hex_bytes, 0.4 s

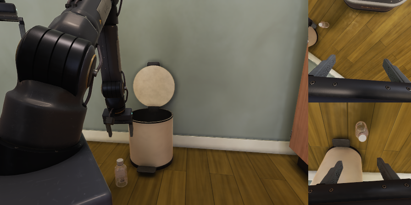R -149 333 746, 0 94 34, -100 0 1, 79. L -484 -33 631, 0 100 0, -87 0 -49, 110. Camera 588, -1 26 97, 100 2 0

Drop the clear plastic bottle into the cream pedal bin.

A1E8EAB028A37FD99247C7FF8028008008007FF000
